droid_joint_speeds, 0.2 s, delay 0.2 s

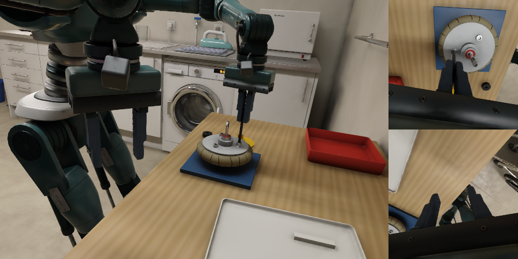R joints 72 96 -78 125 -92 84 -100, 307 -410 182, 0 0 -100, -77 -64 1, 49. L joints 89 -4 -101 64 -85 79 137, 488 -79 145, 0 -1 -100, -94 35 0, 5. Torso joints 438. Base. Camera 463 -737 371, -14 91 -38, 98 17 6

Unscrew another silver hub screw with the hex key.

[0.00, 0.00, 0.00, 0.01, 0.00, 0.00, 0.00, 0.56, 0.05, 0.03, 0.03, 0.06, 0.01, 0.04, -0.06, 1.00, 0.000, 0.000, 0.000, 0.00]
